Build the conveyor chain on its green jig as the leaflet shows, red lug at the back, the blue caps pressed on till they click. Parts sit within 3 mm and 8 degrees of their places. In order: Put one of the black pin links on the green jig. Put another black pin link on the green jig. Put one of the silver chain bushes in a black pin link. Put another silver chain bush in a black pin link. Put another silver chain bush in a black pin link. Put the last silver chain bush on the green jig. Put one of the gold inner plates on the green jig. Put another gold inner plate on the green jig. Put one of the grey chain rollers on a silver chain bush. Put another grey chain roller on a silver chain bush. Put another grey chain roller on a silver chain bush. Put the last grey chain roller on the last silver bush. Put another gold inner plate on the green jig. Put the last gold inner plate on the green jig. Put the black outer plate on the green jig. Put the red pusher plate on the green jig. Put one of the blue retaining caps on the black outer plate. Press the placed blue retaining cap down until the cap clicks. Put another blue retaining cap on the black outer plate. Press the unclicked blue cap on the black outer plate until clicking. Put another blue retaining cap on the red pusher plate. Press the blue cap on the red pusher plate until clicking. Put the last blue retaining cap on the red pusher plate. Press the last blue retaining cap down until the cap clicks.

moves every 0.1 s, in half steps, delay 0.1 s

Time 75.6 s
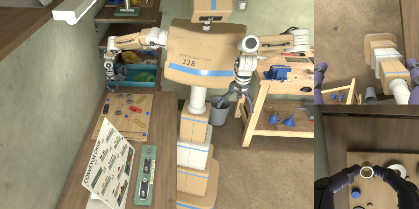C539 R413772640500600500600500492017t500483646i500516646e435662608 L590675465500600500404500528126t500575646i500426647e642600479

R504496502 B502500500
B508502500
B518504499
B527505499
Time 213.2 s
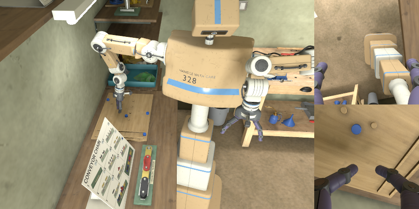C539 R433759569487599493526496404028t500478646i500522647e426638562 L586675423500600500404500529126t500575646i500426647e638600437

R454496593501534504500
R456496592501532504500
R454496596501534504500
R454498596503534503500
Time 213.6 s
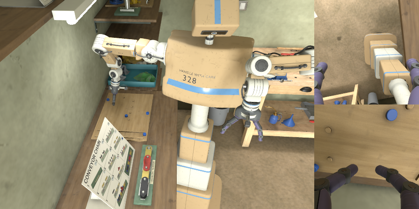C539 R423759589483599497501498400028t500478646i500522647e427645563 L586675423500600500404500529126t500575646i500426647e638600437

R454500596504534505500
R454502593502534506500
R454514591502534506500e530560535
R460528582504532505500e541564549
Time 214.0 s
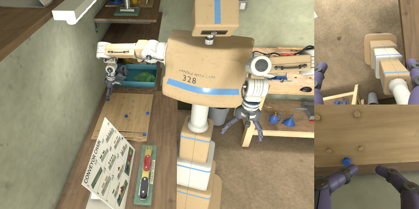C539 R412760610482598503476499403028t500478646i500522647e431657568 L586675423500600500404500529126t500575646i500426647e638600437

R475538559504528505500
R488540529503520503500
R495524512503510503500
R498508504
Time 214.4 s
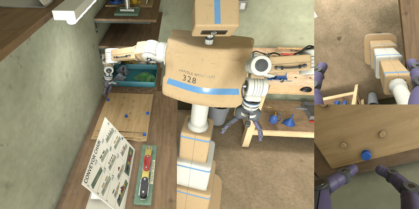C539 R407768620482598508459500409028t500478646i500522647e438666575 L586675423500600500404500529126t500575646i500426647e638600437

hold
hold
R503510500
R503526500
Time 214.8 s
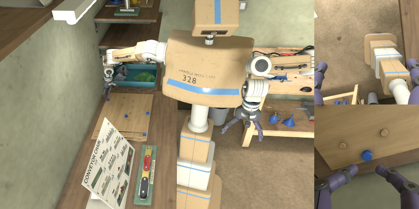C539 R407769620481598509459500409028t500478646i500522647e439667575 L586675423500600500404500529126t500575646i500426647e638600437

R503536500498500501500
R503538500t500505500i500495500
R506532498
R503518500t500505500i500495500e553532528
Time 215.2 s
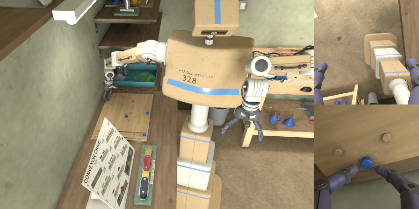C539 R407776620481598508458500409026t500479646i500521647e446674579 L586675423500600500404500529126t500575646i500426647e638600437

Rt500503499i500496499e544522526
R502498506t500505498i500492497
Ri500491497
Rt500505498
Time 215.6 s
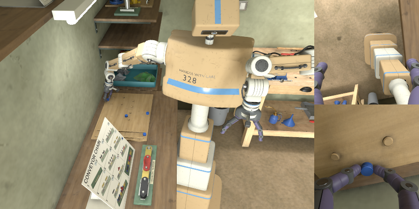C539 R407779620481598508458500409018t500483646i500517646e453678584 L586675423500600500404500529126t500575646i500426647e637600437

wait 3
Rt500502499i500496499
Rt500499500i500499500
Rt500498500i500502500
Rt500498500i500503500
Ri500502500
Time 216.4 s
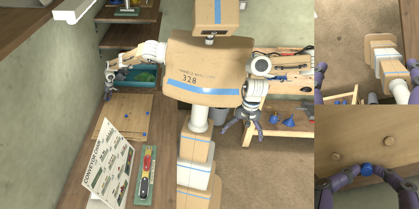C539 R407779620481598509458500409020t500481646i500518646e453678584 L586675423500600500404500529126t500575646i500426647e637600437

hold
Rt500498500i500503500
hold
Rt500498500i500503500
Rt500499500i500501500
R505496493e480492486
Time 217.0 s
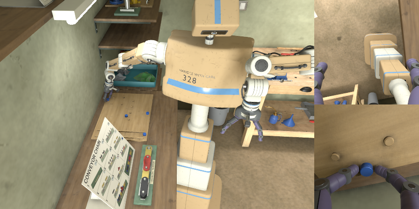C539 R407779620481598509458500409026t500479645i500521646e453678584 L586675423500600500404500529126t500575646i500426647e637600437

R503478497e448476468
R501460504
R500452506
R501452502t500499501
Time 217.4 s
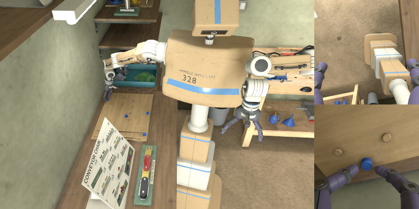C539 R407773620480598508458500409026t500479645i500521646e442672577 L586675423500600500404500529126t500575646i500426647e637600437

R504462502
hold
hold
hold
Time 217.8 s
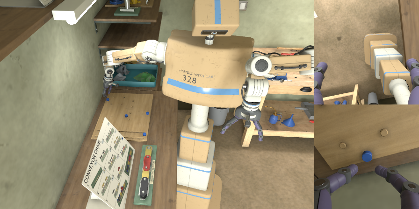C539 R407768620481598508459500409027t500478646i500521646e439668575 L586675423500600500404500529126t500575646i500426647e638600437

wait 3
R503498500
hold
hold
R503498500500508500500
R503496500500516500500
